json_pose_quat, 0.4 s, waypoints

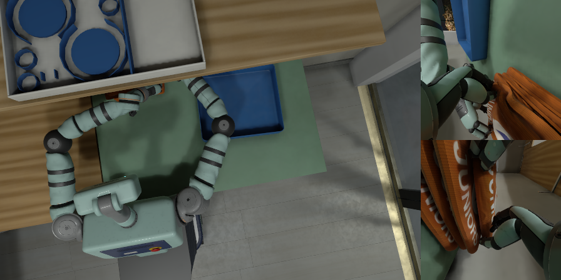R 790 -144 79, 71 18 -68, -1 97 26, 25, tips 13 22 105, 17 61 105, 3 57 105. L 661 -139 79, 67 12 -73, 0 99 16, 0, tips 13 -37 103, 19 -49 106, 3 -47 106. Base. Camera 251 -312 1244, 11 -2 -99, -17 -99 0
{"right": {"position": [0.790, -0.144, 0.079], "rotation": [0.384, 0.047, 0.914, 0.120], "gripper": 0.025, "thumb": [0.013, 0.022, 0.105], "index": [0.017, 0.061, 0.105], "middle": [0.003, 0.057, 0.105]}, "left": {"position": [0.661, -0.139, 0.079], "rotation": [0.356, 0.029, 0.931, 0.076], "gripper": 0.000, "thumb": [0.013, -0.037, 0.103], "index": [0.019, -0.049, 0.106], "middle": [0.003, -0.047, 0.106]}, "base": [0.000, 0.000, 0.000]}

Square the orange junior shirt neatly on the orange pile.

{"right": {"position": [0.789, -0.147, 0.081], "rotation": [0.377, 0.057, 0.913, 0.143], "gripper": 0.041, "thumb": [0.013, 0.013, 0.105], "index": [0.017, 0.067, 0.105], "middle": [0.003, 0.066, 0.106]}, "left": {"position": [0.661, -0.139, 0.078], "rotation": [0.355, 0.029, 0.931, 0.076], "thumb": [0.017, -0.066, 0.085], "index": [0.016, -0.023, 0.092], "middle": [0.004, -0.033, 0.098]}}
